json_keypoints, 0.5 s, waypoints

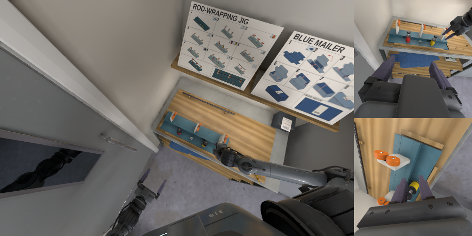R 249 -300 118, 36 -14 -92, -90 22 -38, 32. L 201 104 201, 60 -68 -42, -75 -66 0, 94. Base. Camera 213 -17 957, 34 -11 -93, -31 -95 0
{"right": {"points": [206.1, -283.5, 229.1, 272.1, -305.5, 128.0, 225.7, -293.9, 108.4]}, "left": {"points": [129.1, 185.7, 251.3, 157.6, 66.3, 200.6, 243.6, 141.2, 200.8]}, "base": [0.0, 0.0, 0.000]}

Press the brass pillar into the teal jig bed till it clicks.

{"right": {"points": [113.2, -371.4, 192.2, 129.3, -344.6, 73.5, 96.6, -384.7, 71.3]}, "left": {"points": [129.2, 185.7, 251.4, 157.8, 66.3, 200.6, 243.7, 141.2, 200.8]}, "base": [0.1, 0.0, 0.000]}
